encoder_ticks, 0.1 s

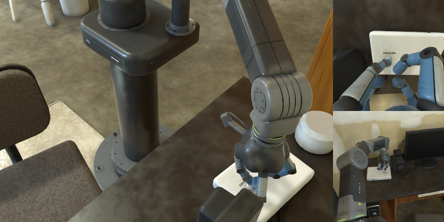R joints 86 -63 140 60 -142 -69 107, 194 611 787, 0 0 -100, -65 76 0, 8, tips 0 -1 148, 23 0 108, 0 23 108, -23 0 108. Camera 599 750 1423, -48 -47 -73, -70 72 -1
3028,1336,3638,2727,431,1258,3265,8,0,-1,148,23,0,108,0,23,108,-23,0,108

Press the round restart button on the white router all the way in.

3026,1395,3625,2734,405,1209,3266,9,0,-1,147,23,0,108,0,23,108,-23,0,108
